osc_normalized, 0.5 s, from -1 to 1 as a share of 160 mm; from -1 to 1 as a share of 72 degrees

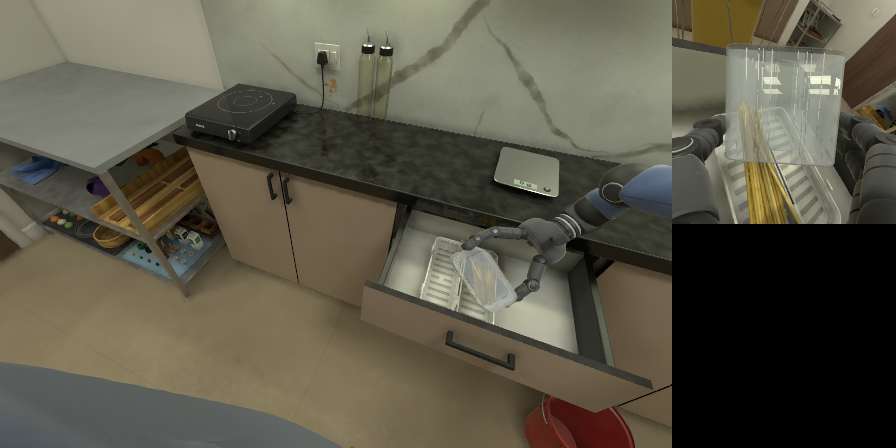R 676 -33 778, -70 54 -47, 34 83 45, 129, tips 0 -79 177, 15 71 178, -15 73 179. Base. Camera 125 41 1361, 58 39 -71, 55 -83 -1

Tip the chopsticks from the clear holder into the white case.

[-0.163, 0.007, 0.032, -0.063, 0.121, 0.046, -0.50, 0.000, 0.000, 0.000, 0.000, 0.000, 0.000, 0.000, 0.000, 0.000, 0.000, 0.000, 0.000]
